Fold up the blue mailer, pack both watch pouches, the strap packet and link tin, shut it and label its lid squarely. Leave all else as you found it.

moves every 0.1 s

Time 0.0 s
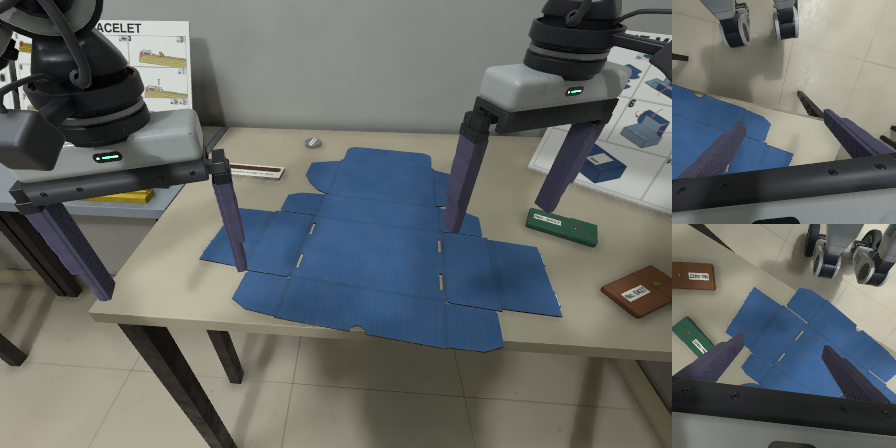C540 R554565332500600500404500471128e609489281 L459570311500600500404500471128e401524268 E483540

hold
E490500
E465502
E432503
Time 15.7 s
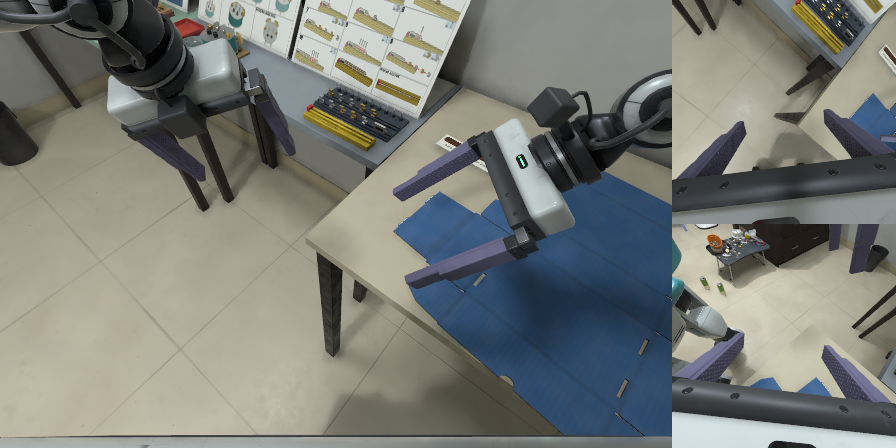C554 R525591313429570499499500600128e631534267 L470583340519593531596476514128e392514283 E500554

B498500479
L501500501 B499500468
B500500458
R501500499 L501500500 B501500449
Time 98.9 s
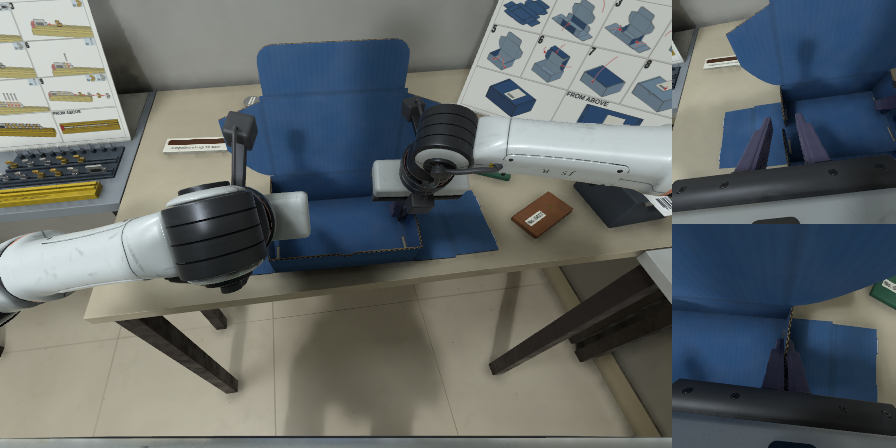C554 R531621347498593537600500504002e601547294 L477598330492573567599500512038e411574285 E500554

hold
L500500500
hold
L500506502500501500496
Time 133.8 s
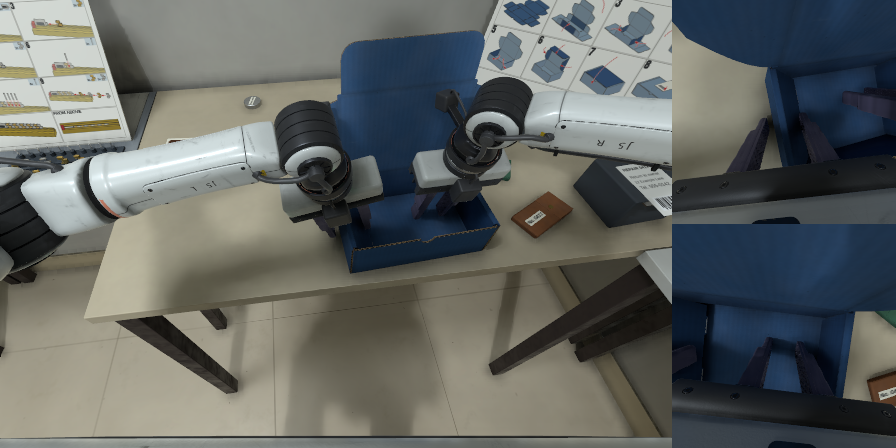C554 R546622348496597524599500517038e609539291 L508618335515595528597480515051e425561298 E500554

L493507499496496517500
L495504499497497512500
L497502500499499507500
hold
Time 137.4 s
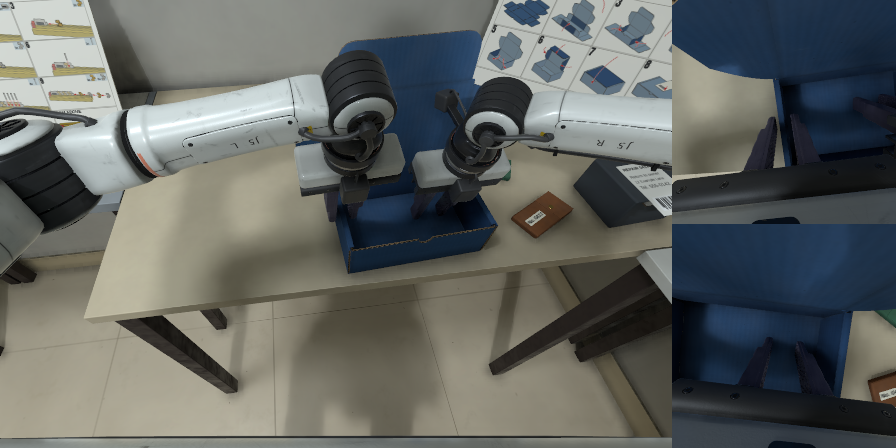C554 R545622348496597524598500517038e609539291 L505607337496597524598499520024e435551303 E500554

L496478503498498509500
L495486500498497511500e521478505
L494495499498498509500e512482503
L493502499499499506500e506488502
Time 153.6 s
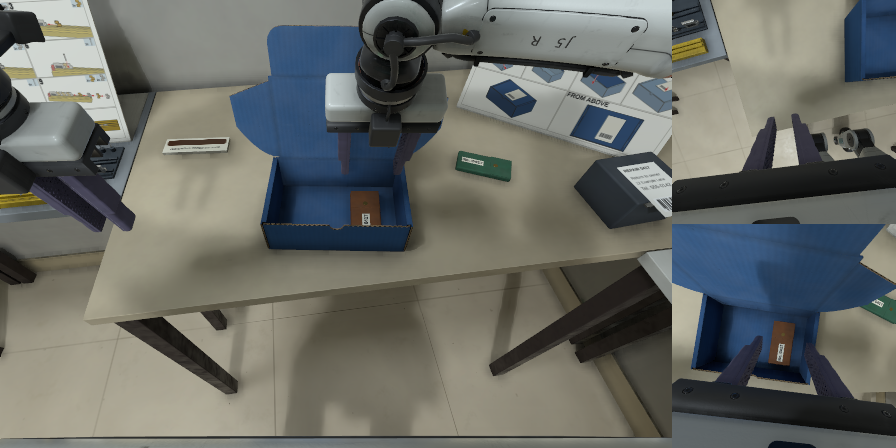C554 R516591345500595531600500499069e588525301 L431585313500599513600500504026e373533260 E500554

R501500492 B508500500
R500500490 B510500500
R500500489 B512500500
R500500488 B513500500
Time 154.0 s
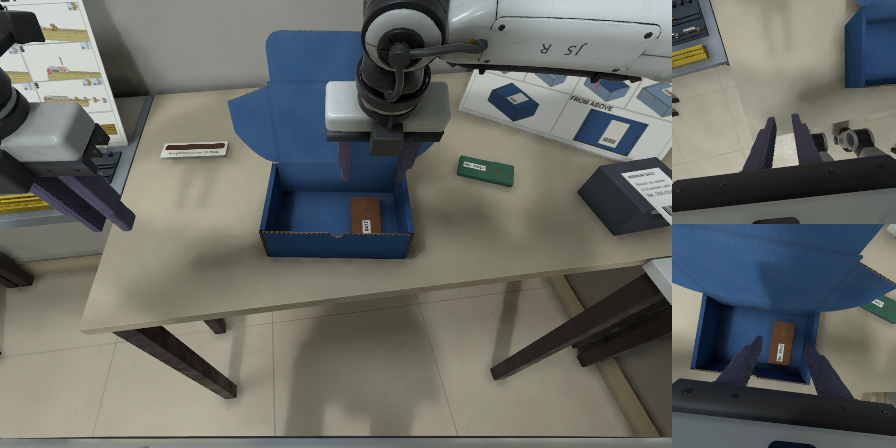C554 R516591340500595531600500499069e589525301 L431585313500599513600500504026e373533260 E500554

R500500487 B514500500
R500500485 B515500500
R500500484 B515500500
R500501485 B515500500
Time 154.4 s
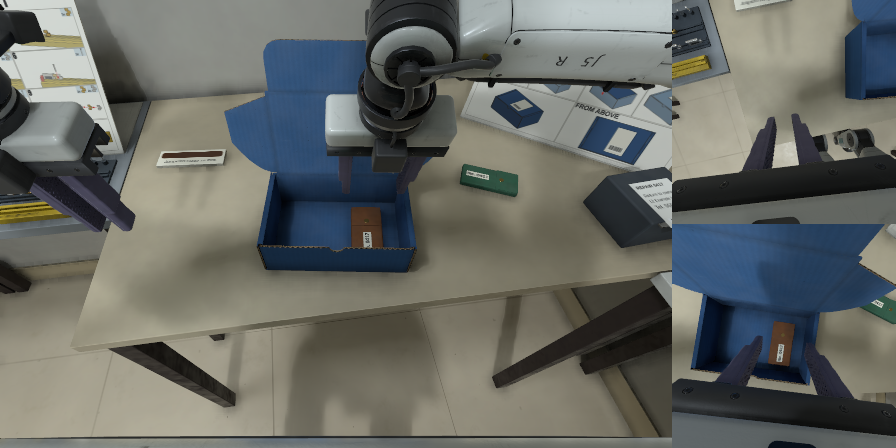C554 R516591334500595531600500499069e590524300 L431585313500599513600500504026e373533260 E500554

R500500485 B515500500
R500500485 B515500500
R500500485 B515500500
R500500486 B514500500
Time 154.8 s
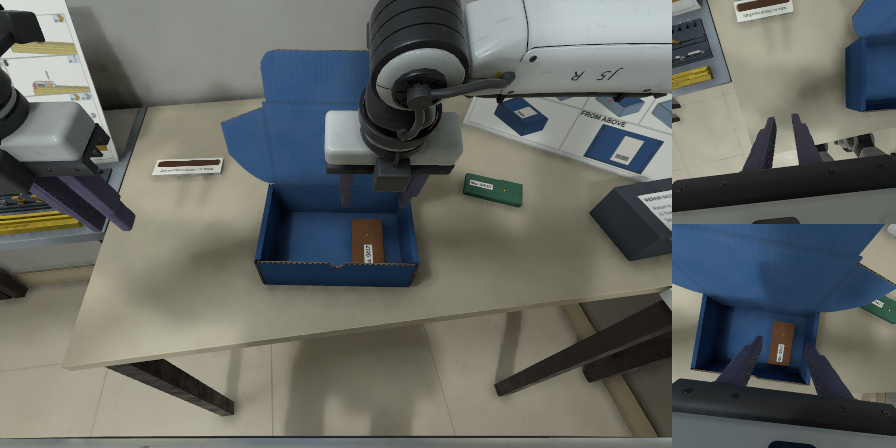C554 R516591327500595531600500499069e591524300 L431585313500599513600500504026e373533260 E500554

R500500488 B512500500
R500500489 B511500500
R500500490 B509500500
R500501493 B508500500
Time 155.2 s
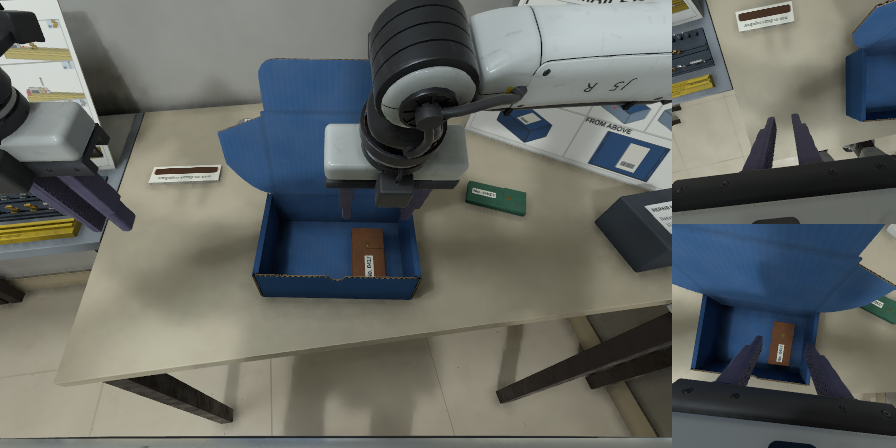C554 R517591322500595531600500499069e591524300 L431585313500599513600500504026e373533260 E500554

R500500494 B506500500
B504500500
R500500499
hold
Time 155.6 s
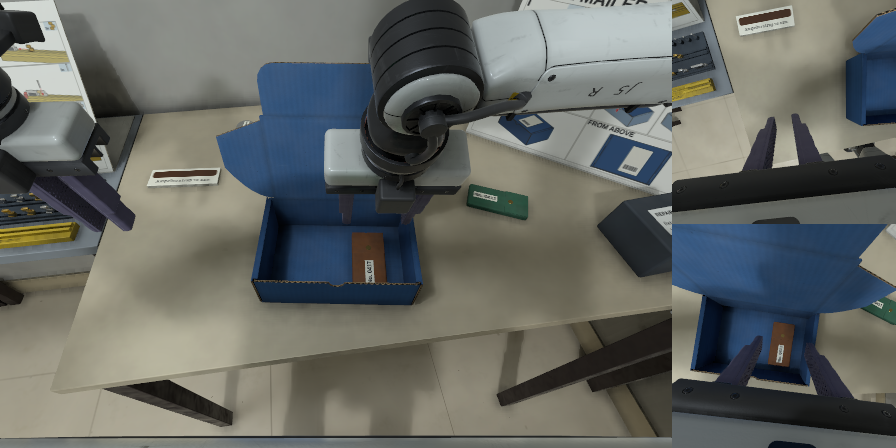C554 R517591321500595531600500499069e591524300 L431585313500599513600500504026e373533260 E500554

hold
R521500498498493500505
R542501496495485501508
R551501494494482502500
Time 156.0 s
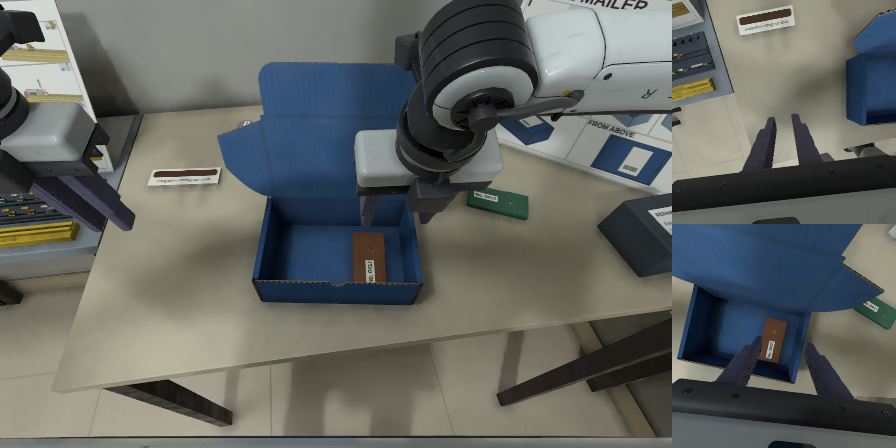C554 R526591320497596528599500510075e603525294 L431585313500599513600500504026e373533260 E500554

R550501494495482501505
R549501494496483500500
R550501494497483501500
R550501494499482502500
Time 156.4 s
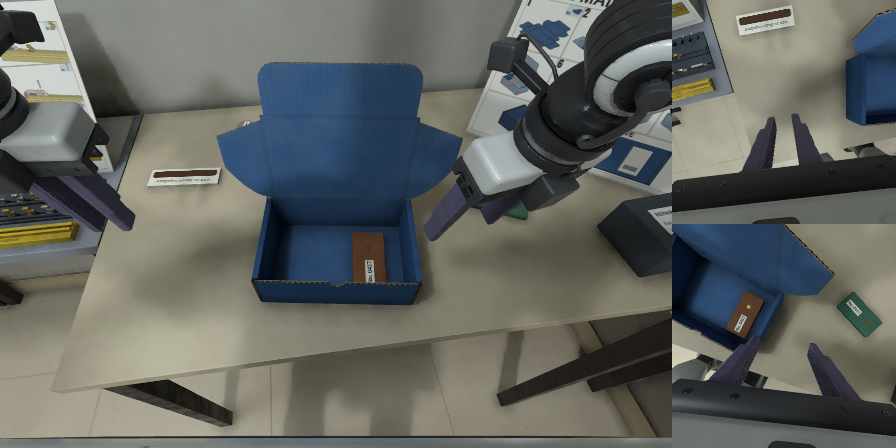C554 R548591317488597520593504536080e625529275 L431585313500599513600500504026e373533260 E500554

R550501494500482502503
R548502497501482501500
R545503502502482501500
R536506513503482501500
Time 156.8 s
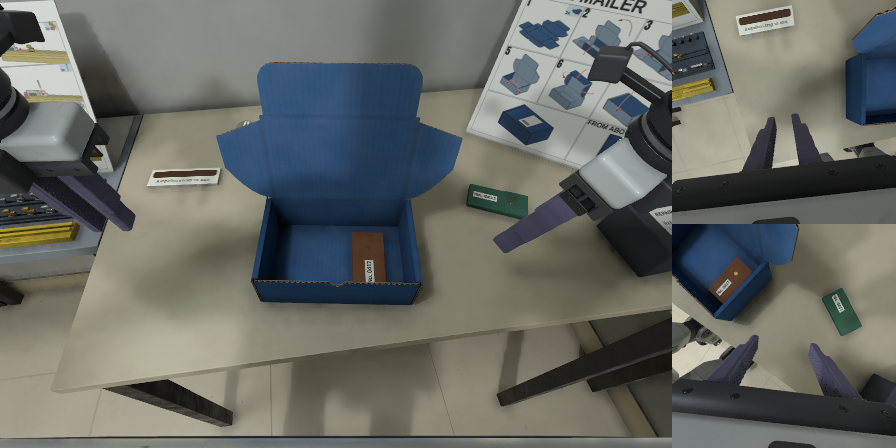C554 R569592316480596517579506561083e637532253 L431585313500599513600500504026e373533260 E500554

R526510525503482501500
R516514537502482500500e494500517 Le500500501
R510516545502482500500e489501531
R507516548503482499500e485503535
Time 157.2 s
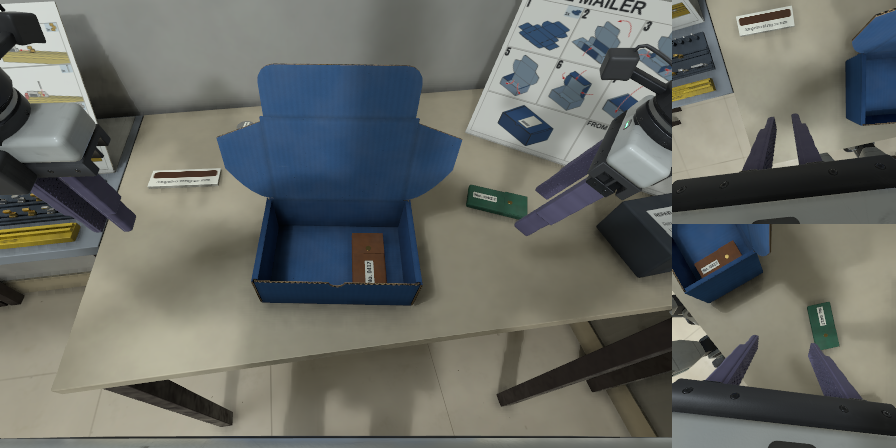C554 R577598332474596514560505580083e635533258 L431586313500599513600500504026e373534260 E500554

R506517548504482499500
R507517549504482499500
R506516545503483499500
R503509528502490500500
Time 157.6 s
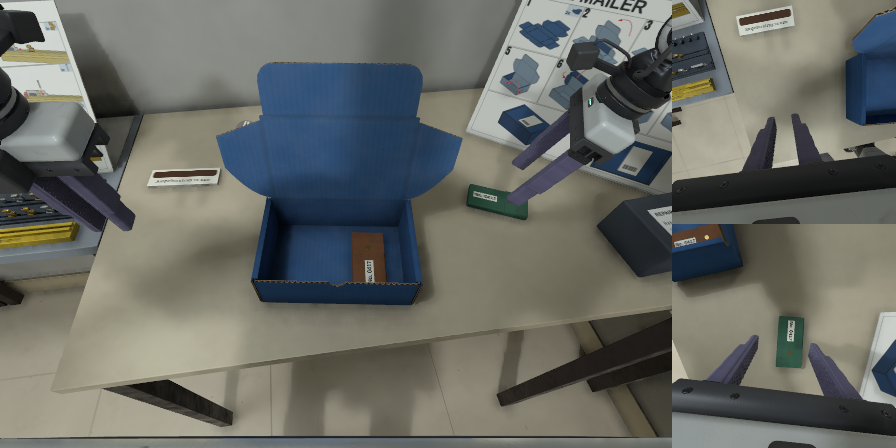C554 R580605352471595510536501593083e625536275 L431585313500599513600500504026e373534260 E500554

R500503509
hold
R500500500501500499500
R500502501
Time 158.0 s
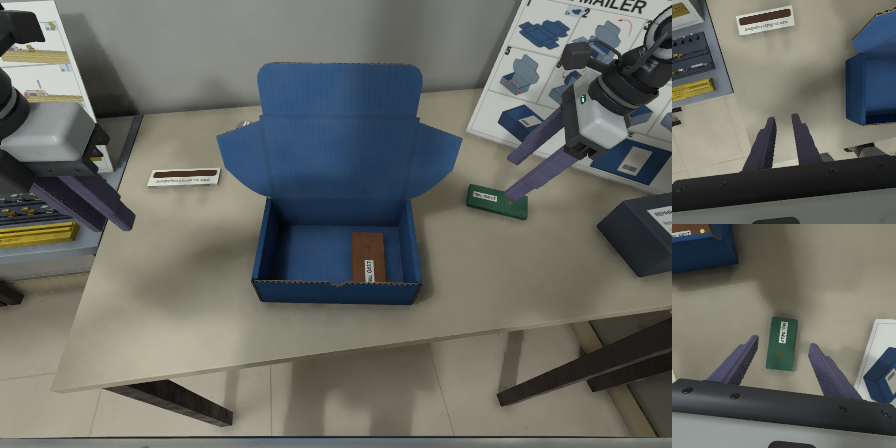C554 R581606354471595510533500594083e624537276 L431585313500599513600500504026e373534261 E500554

R500515501501499499500
R500529500
R500529499500499500500
R500521499
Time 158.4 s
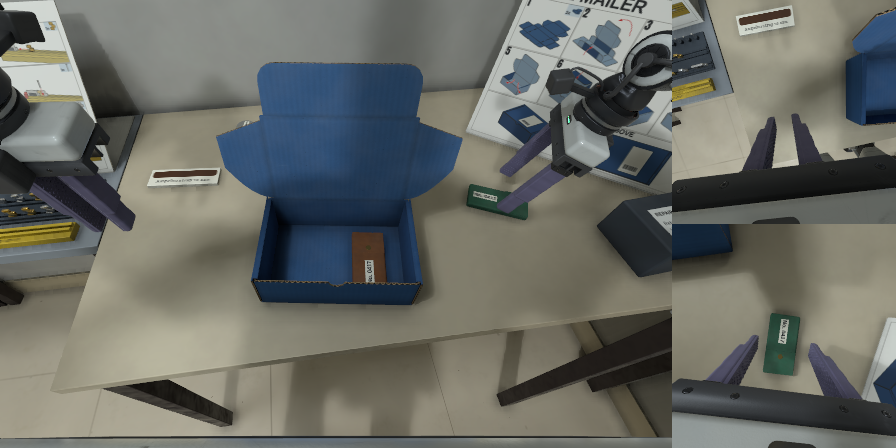C554 R581616354471595510532500595083e623540277 L431585313500599513600500504026e373534260 E500554

R500516500
R500515500
R500509500
hold
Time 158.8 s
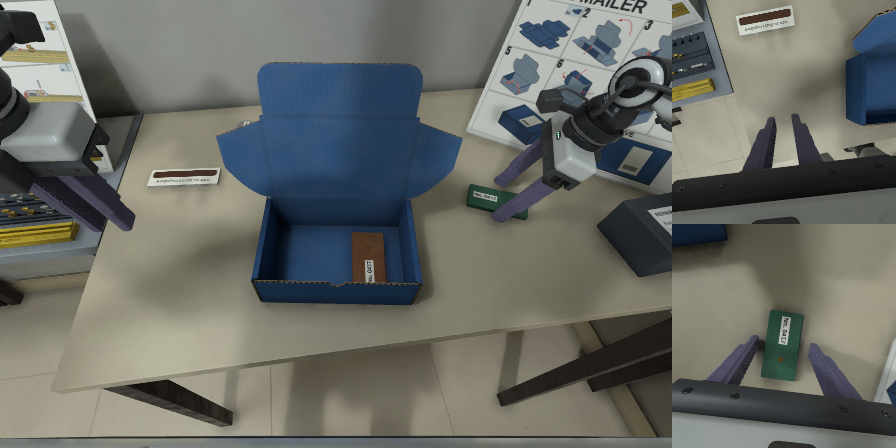C554 R581622354471595510532500595083e623543277 L431585313500599513600500504026e373534260 E500554

hold
R500499500500500500460
R500500501500500500460
R500500500500500500460
R500500500500500500460
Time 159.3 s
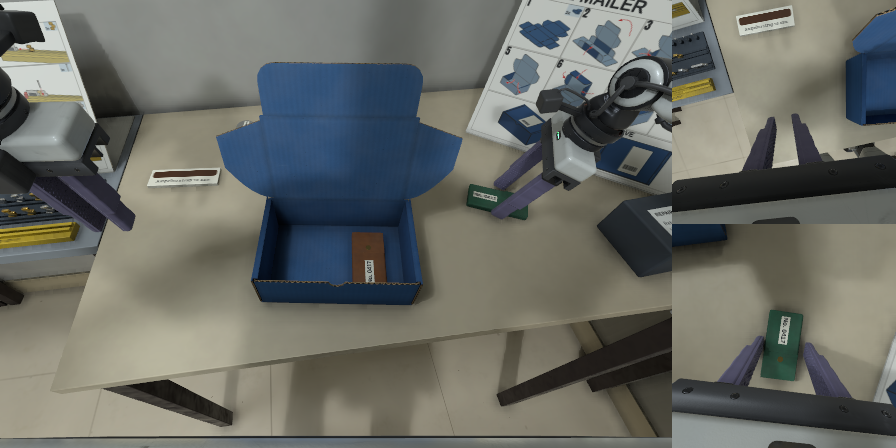C554 R581621354471595510532499595056e623543277 L431585313500599513600500504026e373534260 E500554

R500500500500500500460
R500500500500500500490
R500499500500500500490
R500494500500500500490
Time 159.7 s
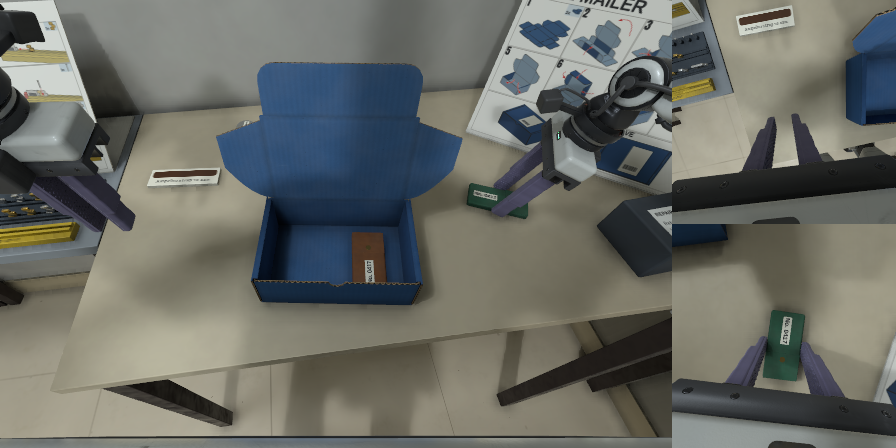C554 R581621354471595510532500595055e623543277 L431585313500599513600500504026e373534260 E500554

R500487500
R500479500
R500472500
R499467500e502485500
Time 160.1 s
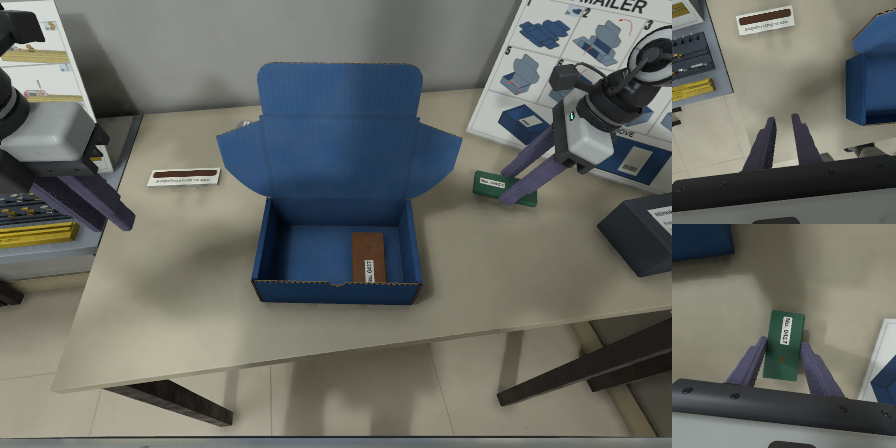C554 R581611354471595510532499595055e624540276 L431585313500599513600500504026e373534260 E500554

R499468499
R500480500
R500493500
hold
hold
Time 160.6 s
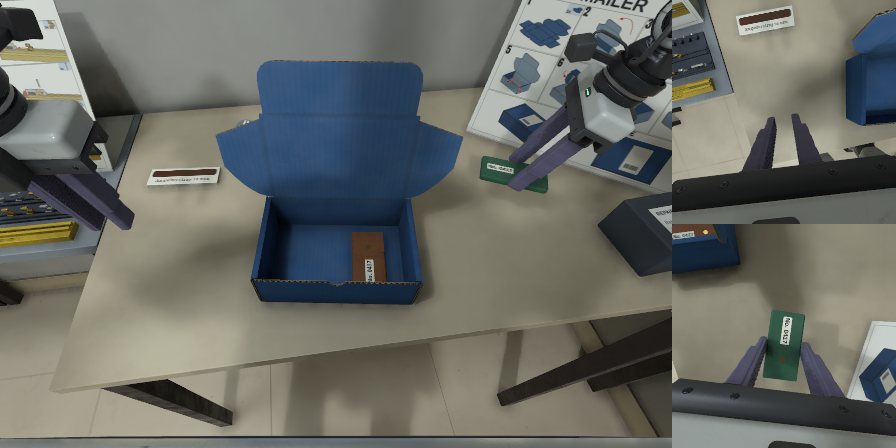C554 R581603354471595510532499595055e624535276 L431585313500599513600500504026e373533261 E500554

R497494480500506500500
R494489459499512501500
R493486451499515502500
R492486452498515502500
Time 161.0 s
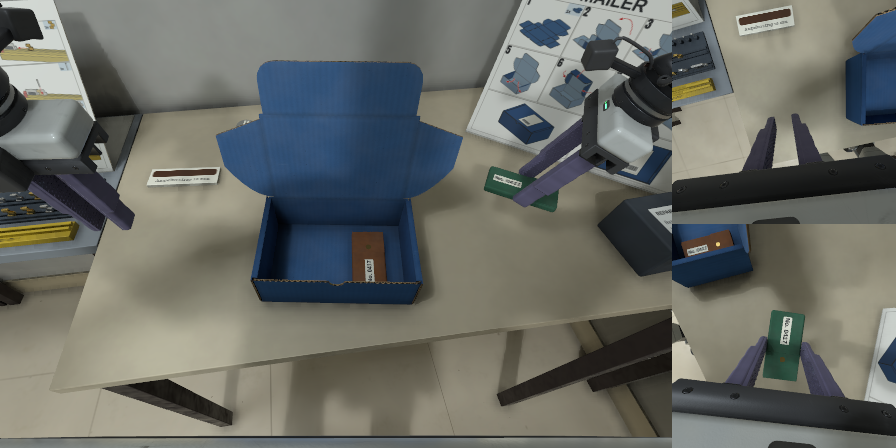C554 R578599340472595515546500589055e632534264 L431585314500599513600500504026e373534261 E500554

R492486453498514502500
R491486453498514502500
R485487457498516501500
R476490465497517500500
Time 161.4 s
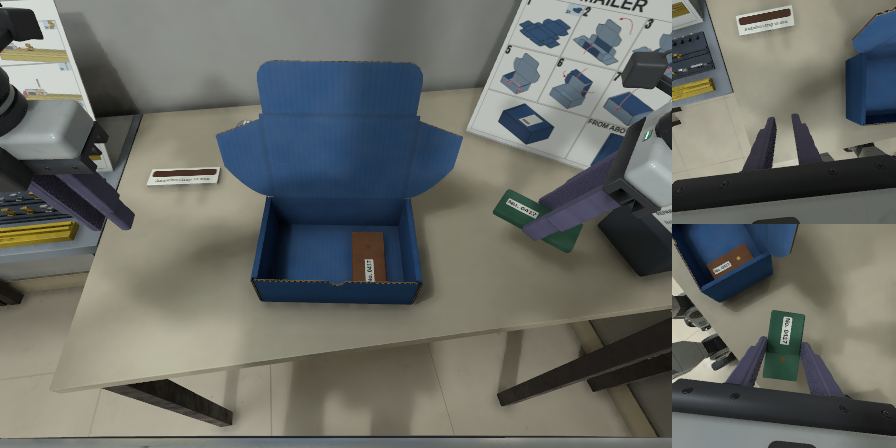C554 R574593320474595520565502576055e638533249 L431585313500599513600500504026e373534261 E500554

R465494480497516498500e494495518
R456497494497515497500e484491543
R452499502497515497500
R451500504498514497500
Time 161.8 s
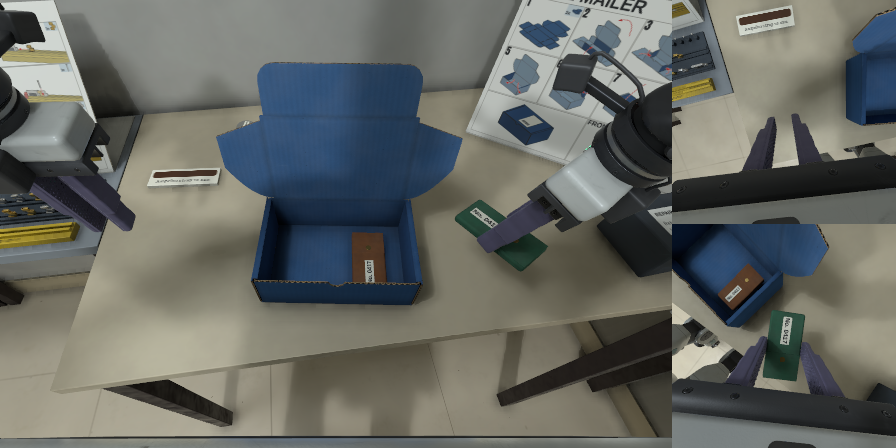C554 R556592315483596520582502558055e632530264 L431585313500599513600500504026e373534261 E500554

R451500504498514497500
R451500504499515498500
R450500504501515499500
R450500504502514500500e450492540
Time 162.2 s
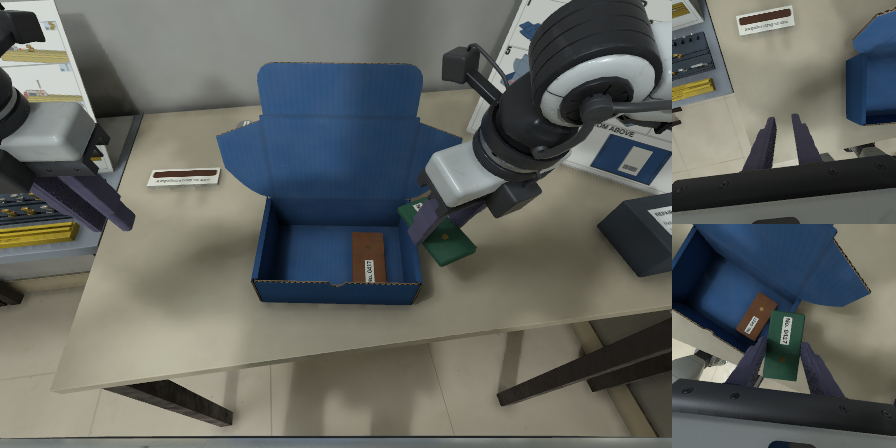C554 R534592317492597522592499538055e613528287 L431585313500599513600500504026e373534261 E500554

R451499504502514500500
R450499504503515501500
R450501504504515502500
R452504503504514502500
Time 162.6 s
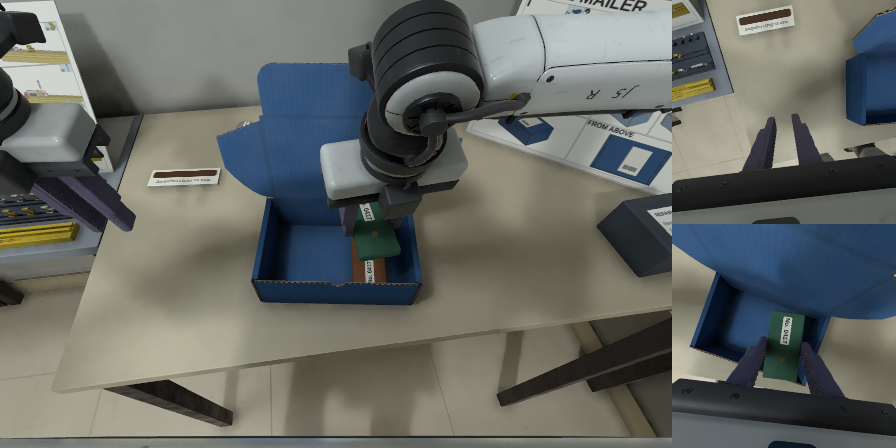C554 R512593319497596527599498517055e589526301 L431586313500599513600500504026e373534261 E500554

R459516503504513502500
R469530503503511502500
R483541503502507502500
R495546502501503501500
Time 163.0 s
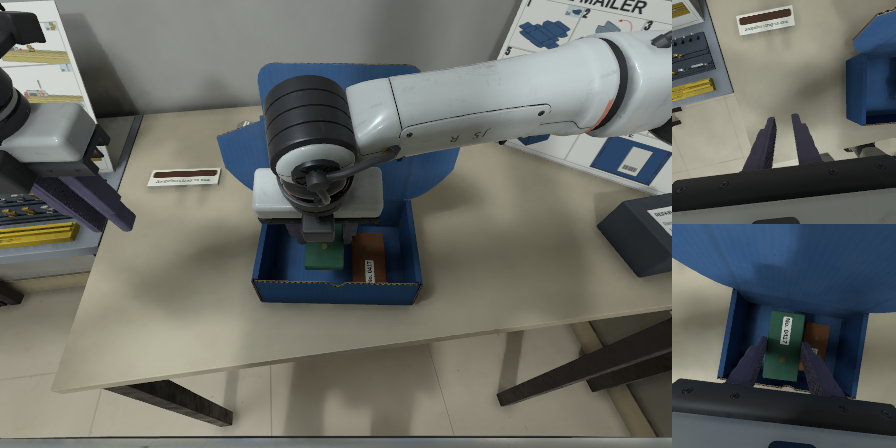C554 R498605320501595531600499500055e572532305 L431586313500599513600500504026e373534261 E500554

R500540501
R501531500e498515499
R501522500500501500500e498508500
R501516500 Le500500500
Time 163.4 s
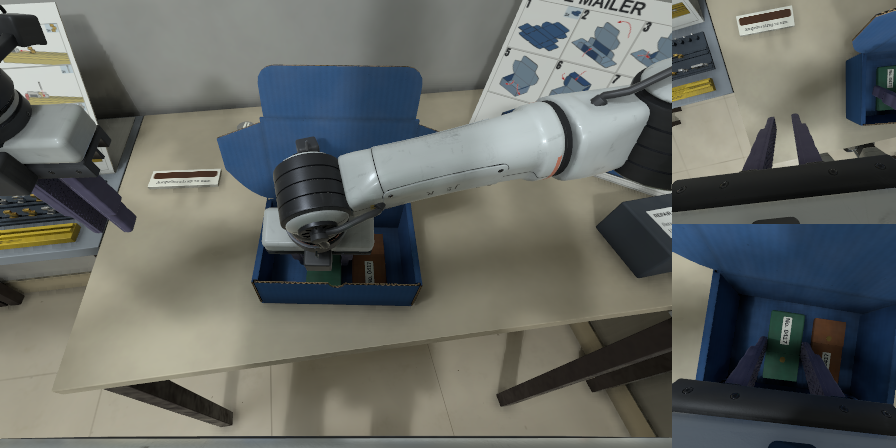C554 R498619320501595531600500499055e571539305 L431585313500599513600500504026e373534261 E500554

R500508500
hold
hold
hold
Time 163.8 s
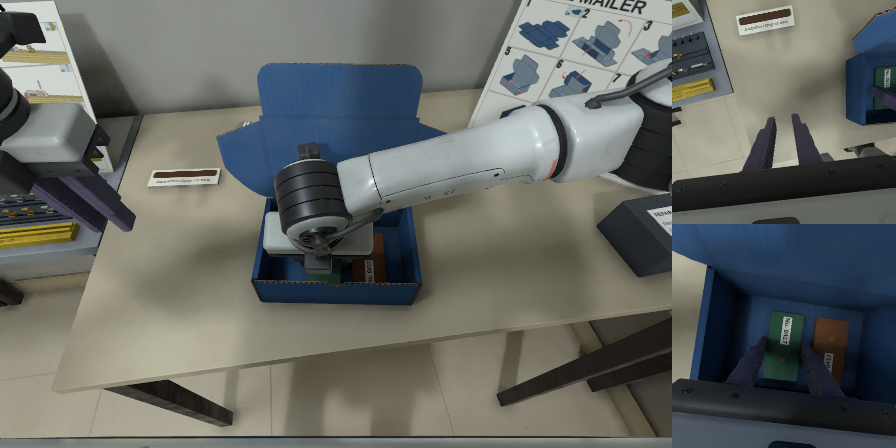C554 R498621320501595531600500498055e570540305 L431586313500599513600500504026e373533260 E500554

R500502500500500500514
hold
hold
R500501500
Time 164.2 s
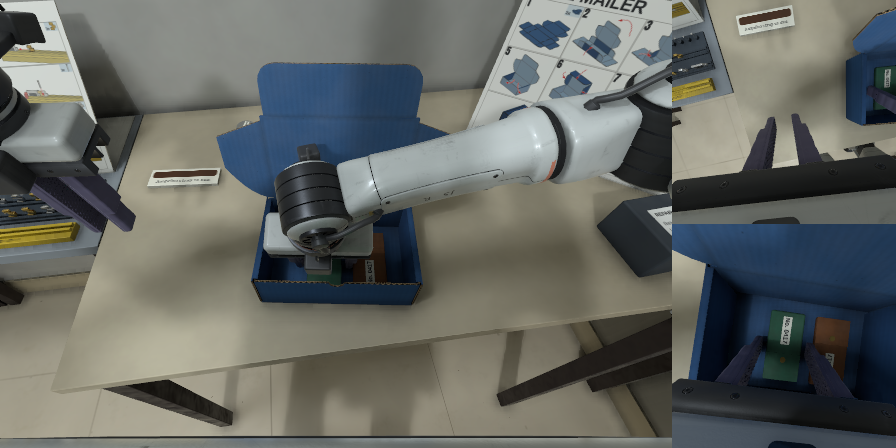C554 R498621320501595531600500498069e570540305 L431586313500599513600500504026e373533260 E500554

R500498500
R500492500
R500484500
R500476500
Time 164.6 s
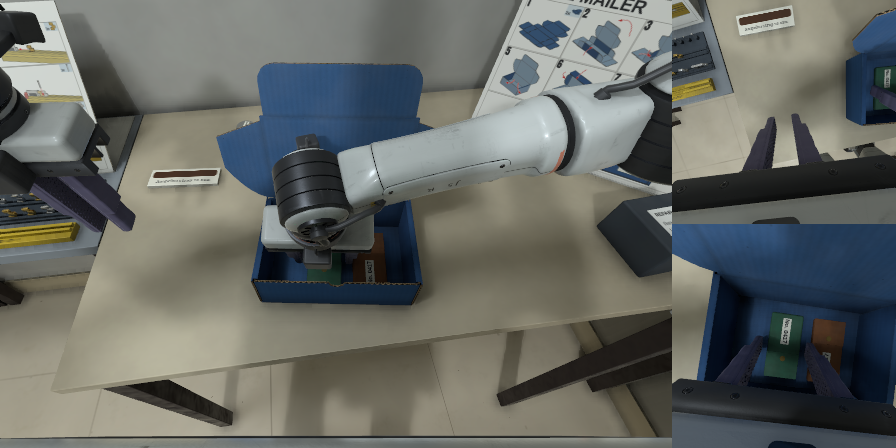C554 R498616320501595531600500498069e571538305 L431586313500599513600500504026e373533260 E500554

R500469499
R500464500
R500461500
R500459500
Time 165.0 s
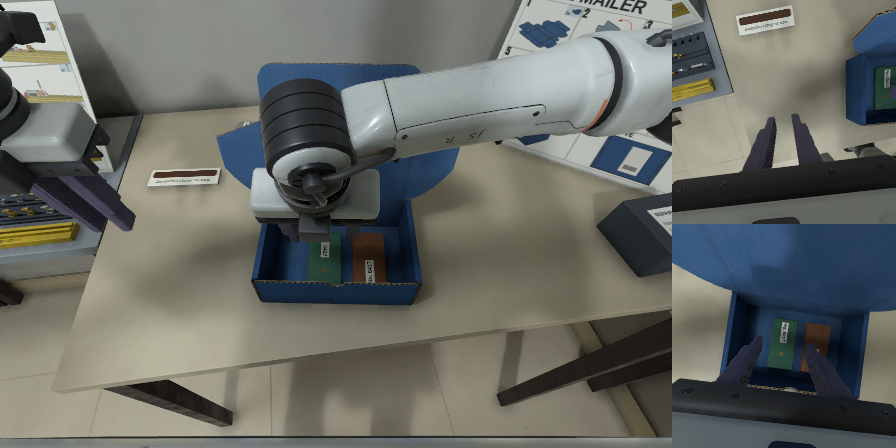C554 R498600320501595532600500498069e572530305 L431586313500599513600500504026e373533260 E500554

R500462500
R500477500
R500493500
hold
hold
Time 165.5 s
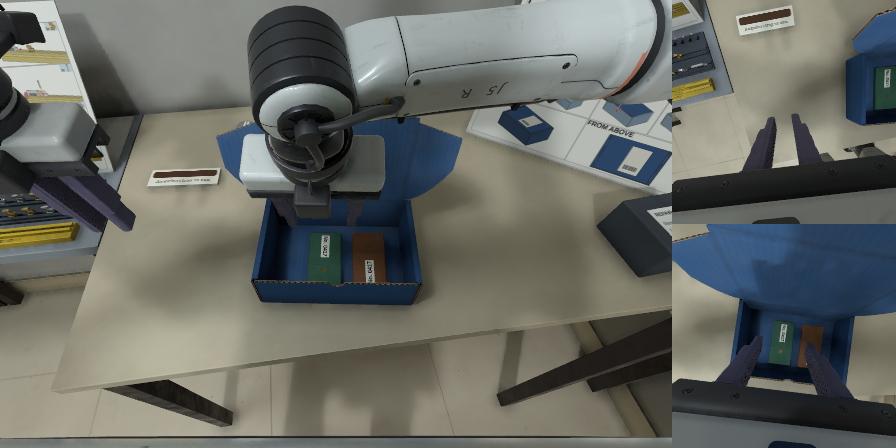C554 R498592320501595531600500498069e572525304 L431586313500599513600500504026e373533260 E500554

R513499499499500500500 L499504510499508501509
R527498498498500501500 L498508520498516502513
R532498498498500502500 L498509523498518502500
R531498497498500501500 L497509523498518502517
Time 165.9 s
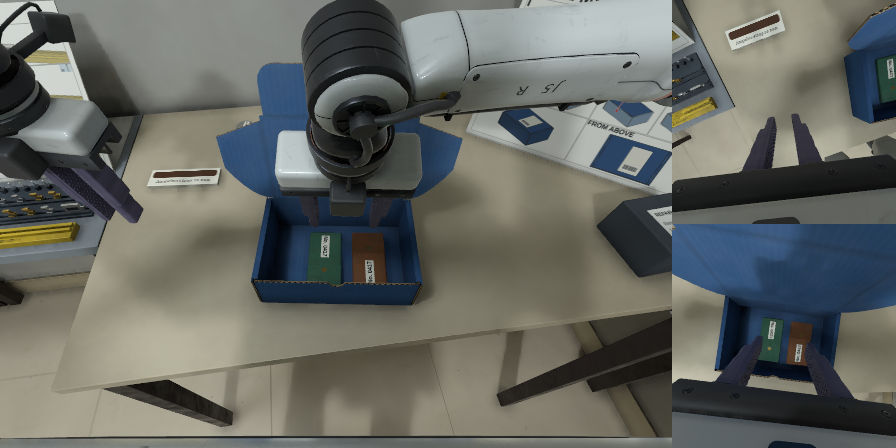C554 R507591319499596530600501498069e583525302 L431588320500599511599502485026e375534264 E500554

R531498497498500500500 L497509523498518502500
R531498498497500500500 L497509523498518502505
R531498497497500501500 L497508523498518502500
R531498497498500501500 L497508523499518502505
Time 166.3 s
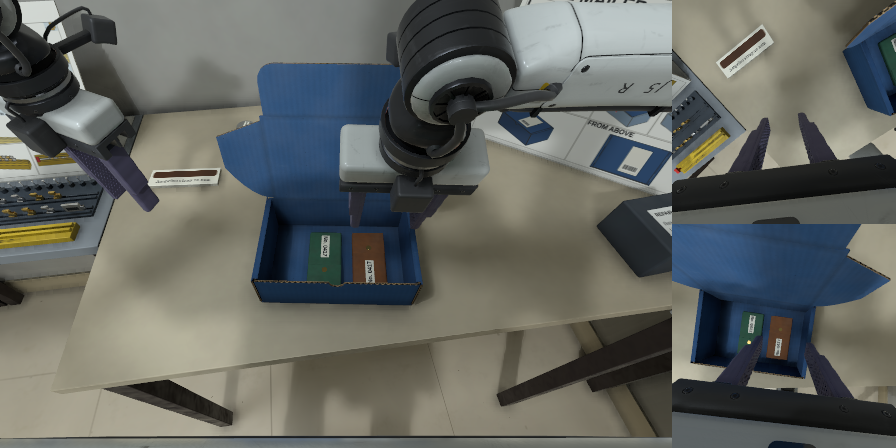C554 R521590318498596526600503499069e597526297 L429592331500600507591503458047e379536271 E500554

R531498497498500501500 L497509523499518502500
R531498497498500500500 L497509523498518503504
R531498498498500500500 L498509523498518503500
R531498498498500501500e528498477 L498508523499518502504
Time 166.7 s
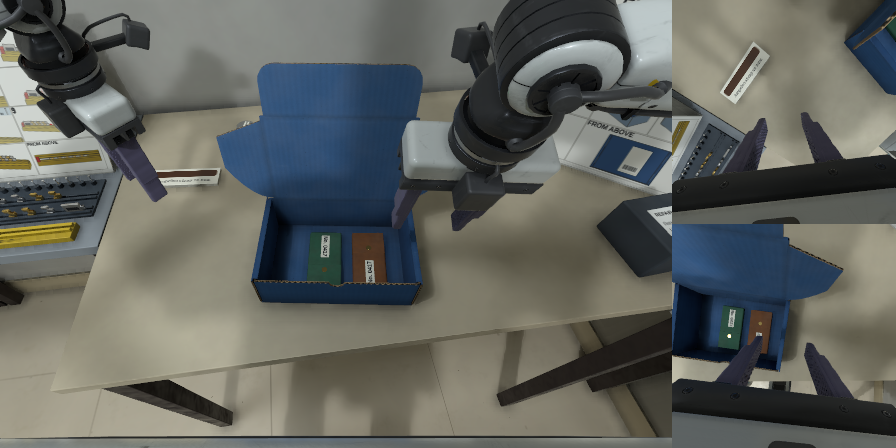C554 R535589317497597524600504499069e611527289 L428596341497600503575504435056e385537279 E500554

R531498497497500501500 L497508523499518502500
R531497497 L497508523499518502505
R531498498498501500500 L497509523498518502500
R531498498498501501500 L497509523498518502504
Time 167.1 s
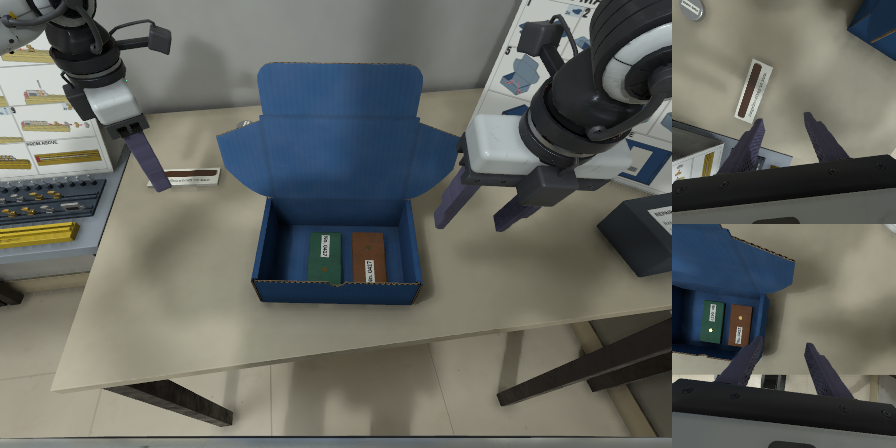C554 R549588316495598521600505498069e623527278 L427600351496600501554503416065e392538286 E500554

R531498497498500501500 L498508523499518502500
R531498497498500501500 L498508523499518503504
R531498497497500500500 L497509523498518503500
R531498498497500500500 L497509523498518502500
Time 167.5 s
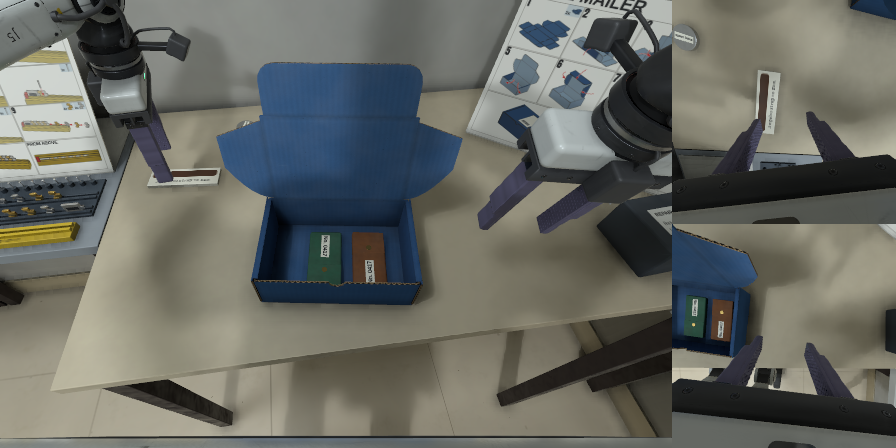C554 R562587315493598517600507498069e631529265 L426604361492600499529501404073e401538293 E500554

R531498498498500501500 L497509523499518502500
R529498497498500501500 L497508521499517502500
R518498498 L498504513500511502500
hold
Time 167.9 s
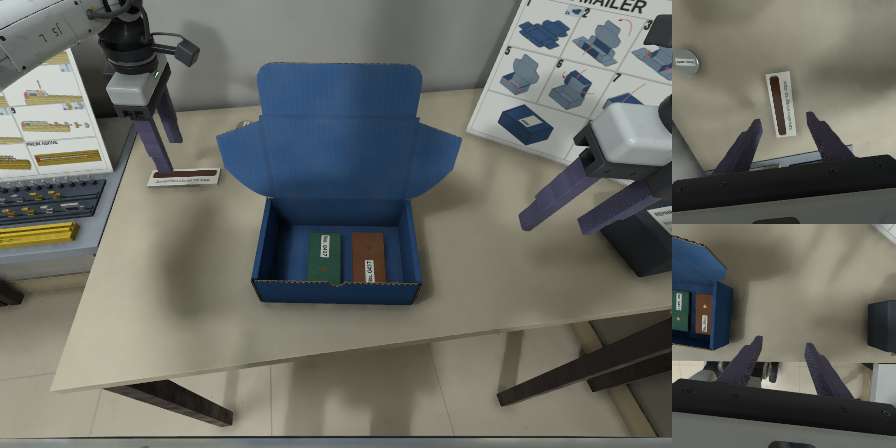C554 R574586314492599515600508498069e636530256 L424607369490599499506500400073e411539298 E500554

hold
L500500500
L501503500
L501516500
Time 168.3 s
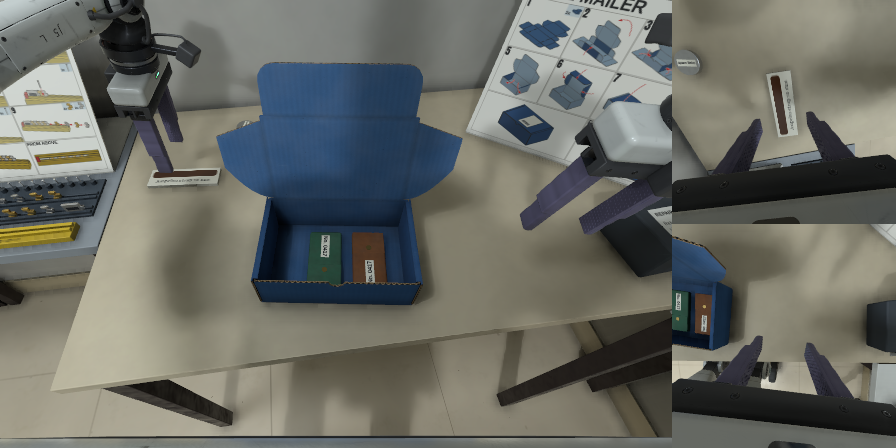C554 R574586314492599515600508498069e636530256 L424607370489599500506500400073e411539298 E500554

L500529500499500499500
L500529500
L501522500
L500517500
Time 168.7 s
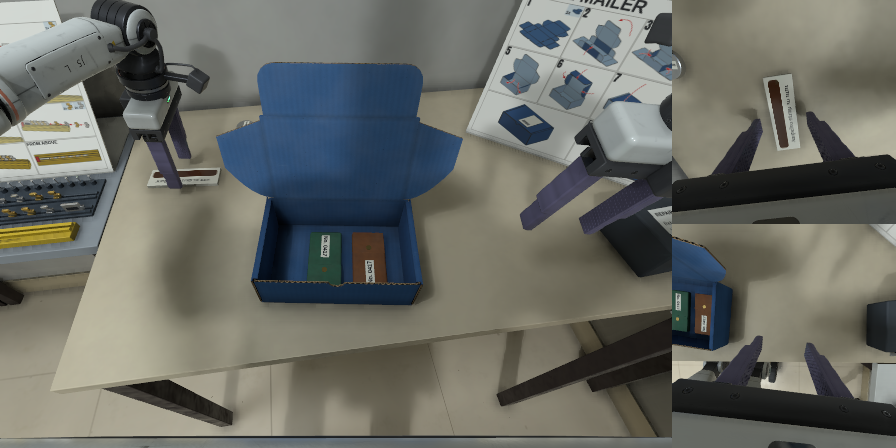C554 R574586314492599515600508498069e636530256 L425619369490600499506499400073e413544298 E500554

L499514500
L500508501
hold
hold
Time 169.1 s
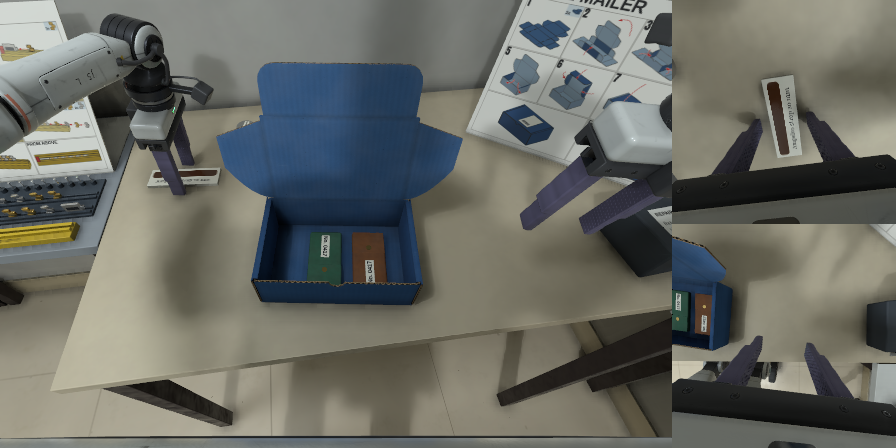C554 R574586314492599515600508498069e636530256 L425623370490600499506499400073e414546298 E500554

L500500500501499500460
L500500500500499500460
L500500500500500500460
hold
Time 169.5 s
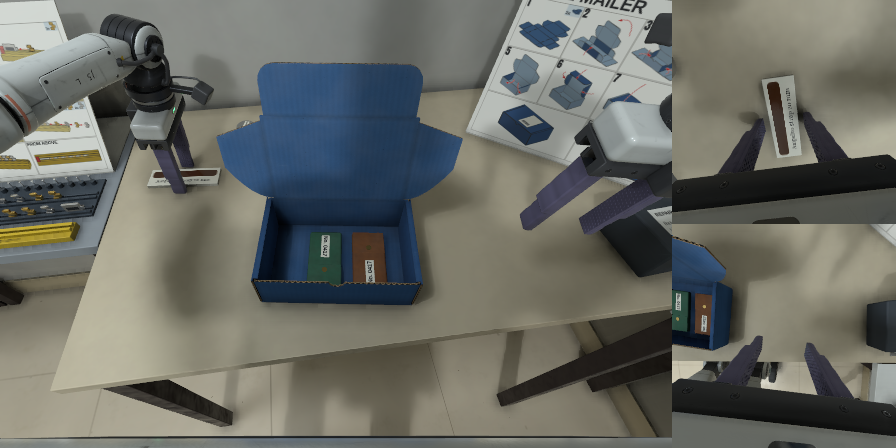C554 R574586314492599515600508498069e636530256 L425623370490600499507500400052e413546298 E500554

L499500500500500500460
L499500500500500500490
L500499500500500500490
L500494500500500500490
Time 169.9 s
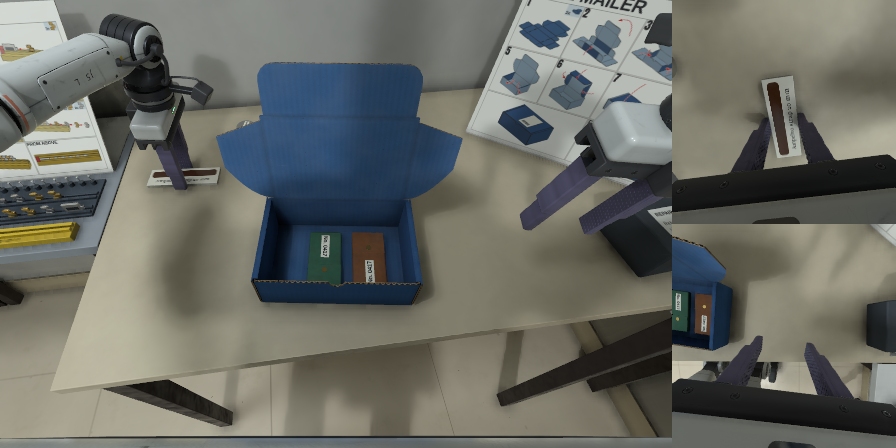C554 R574586314492599515600508498069e636530256 L424623370490599499507500400043e413546298 E500554

L500487500
L500479500
L500472500
L500468500
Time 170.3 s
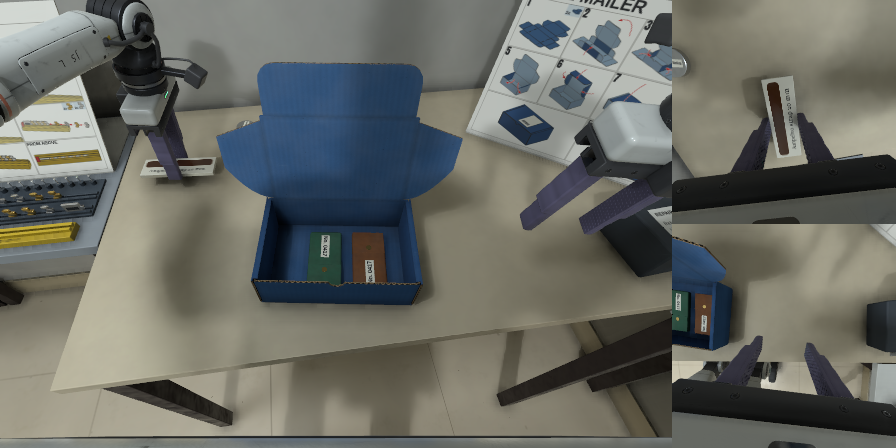C554 R574586314492599515600508498069e636530256 L424614370490600499507500400043e411542298 E500554

L500468499
L500480499
hold
hold
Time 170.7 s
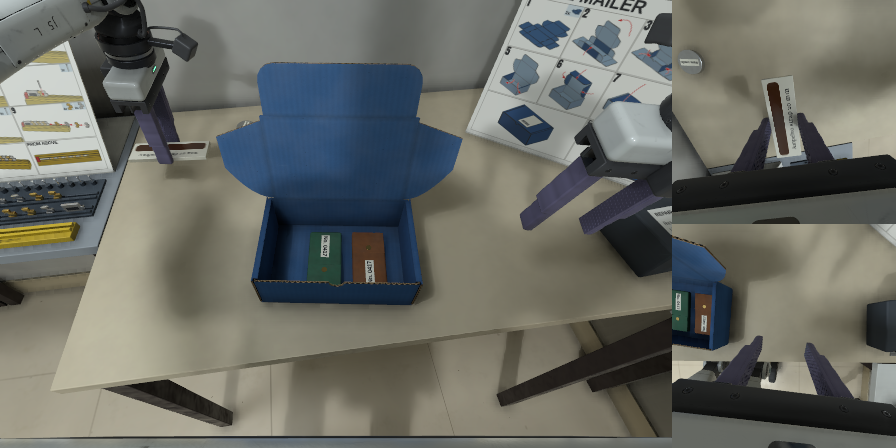C554 R574586314492599515600508498069e636530256 L424605369490600499507500400043e411538298 E500554

L503496482
L506491462500501500500
L506488452
L507488450
